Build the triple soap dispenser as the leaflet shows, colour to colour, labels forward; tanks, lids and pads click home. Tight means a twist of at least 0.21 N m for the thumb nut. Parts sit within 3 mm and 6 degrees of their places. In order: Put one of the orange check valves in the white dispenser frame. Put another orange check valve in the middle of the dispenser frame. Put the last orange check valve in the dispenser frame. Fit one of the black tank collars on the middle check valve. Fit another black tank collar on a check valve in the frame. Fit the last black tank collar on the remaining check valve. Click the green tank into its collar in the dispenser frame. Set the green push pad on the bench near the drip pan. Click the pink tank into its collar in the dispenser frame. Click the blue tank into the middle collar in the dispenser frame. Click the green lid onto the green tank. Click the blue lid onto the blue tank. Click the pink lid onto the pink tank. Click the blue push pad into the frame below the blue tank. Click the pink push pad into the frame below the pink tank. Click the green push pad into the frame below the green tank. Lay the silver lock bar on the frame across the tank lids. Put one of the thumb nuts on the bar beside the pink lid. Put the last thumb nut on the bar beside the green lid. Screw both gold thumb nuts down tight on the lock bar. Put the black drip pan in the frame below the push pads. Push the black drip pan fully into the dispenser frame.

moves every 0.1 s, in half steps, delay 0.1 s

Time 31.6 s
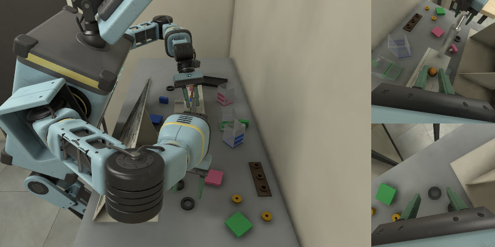C537 R501659370490594467404500528064e479584319 L506638458516575436403500475026e473594567

L500494500
R500500500 L500478500
L501462504502498501500
L495450528508490502500
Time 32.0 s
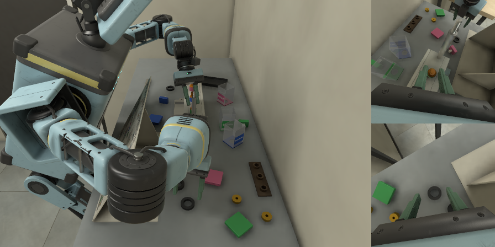C537 R501660370491594467403500526064e480585320 L506635458516575436403500475026e473593567

L487442555511482504500
L479444577515476505500
Re500498500 L475450589517474507538e435468538
L476456595516472509500e432476535
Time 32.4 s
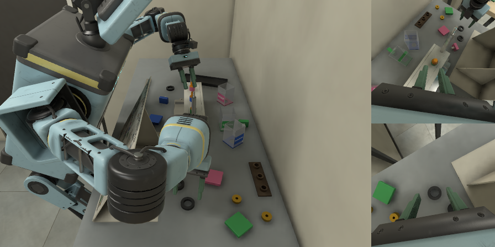C537 R501660370491594467403500526064e480585320 L503623472523582447408501461026e466587572

L474462599516472509500e431490532
L471472602515474511500e427498531
L471486604515474511500
L472504605515474511500
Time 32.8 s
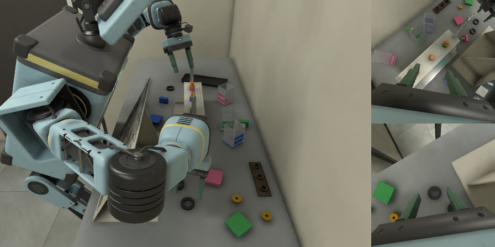C537 R501660370491594467403500526064e480585320 L497615494526589462418500443064e449584580

L472522605515472513500
L472538600514472515500
L471550596514474515500
L473562590514474515500
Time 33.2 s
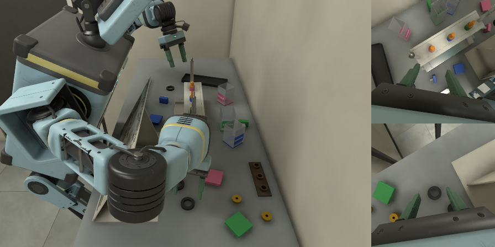C537 R501660370491594467403500526064e480585320 L491621516524594477431500427064e433590585

L475568584512474514500
L475572578512474516500
L475578576512472516500e450520499
L477578572510472516500
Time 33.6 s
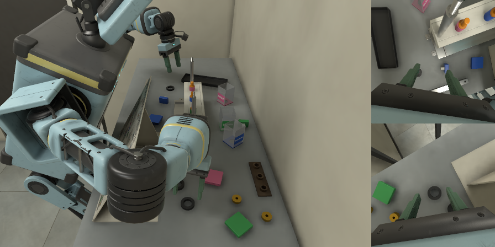C537 R501660370491594467403500526064e480585320 L486636534516598490447500415064e418596586

L477576570507474517500
L477576566507474517500
L480574556508476515500
L485560539505482512500
